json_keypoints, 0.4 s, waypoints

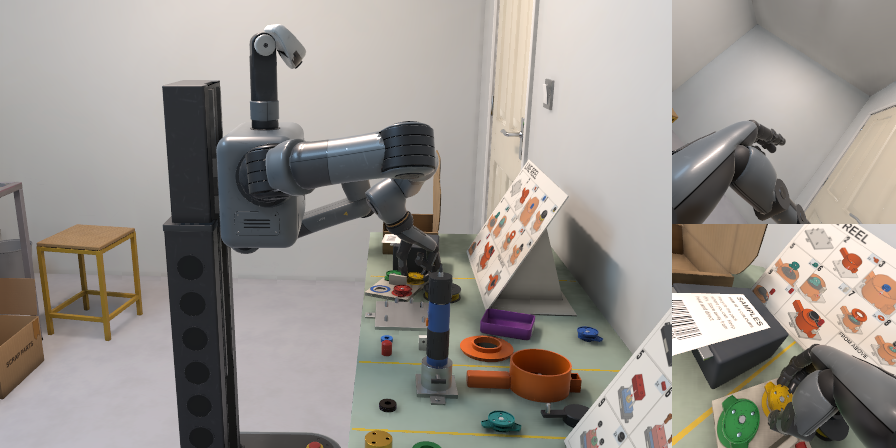R 401 11 28, -9 5 -100, 97 22 -8, 32, tips 17 22 124, 26 71 124, 6 70 124, -13 42 57. L 330 474 247, 72 69 3, 66 -68 -31, 96, tips 17 13 122, 29 -106 123, 6 -107 125, -18 -107 121. Base. Camera 249 -1509 582, -2 96 -27, 100 3 0
{"right": {"points": [411.8, 5.8, 147.8, 376.0, 5.5, 30.4, 426.6, 16.9, 26.4], "thumb": [16.5, 21.9, 123.5], "index": [25.7, 70.7, 124.2], "middle": [5.6, 70.2, 124.4], "ring": [-13.5, 41.9, 56.9]}, "left": {"points": [243.1, 390.8, 243.8, 368.3, 434.1, 228.9, 291.5, 513.2, 265.2], "thumb": [16.9, 12.6, 122.0], "index": [29.1, -106.0, 123.5], "middle": [5.6, -106.9, 124.6], "ring": [-18.0, -107.0, 121.0]}, "base": [0.0, 0.0, 0.000]}

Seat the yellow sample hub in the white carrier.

{"right": {"points": [398.5, 12.1, 145.5, 380.2, 9.5, 25.5, 416.9, 17.8, 25.6], "thumb": [17.6, 36.7, 120.4], "index": [25.3, 63.8, 123.0], "middle": [5.6, 62.0, 122.0], "ring": [-13.2, 41.1, 57.3]}, "left": {"points": [242.9, 391.3, 243.6, 368.1, 434.5, 228.7, 291.4, 513.6, 265.0]}, "base": [-0.3, 0.0, 0.000]}
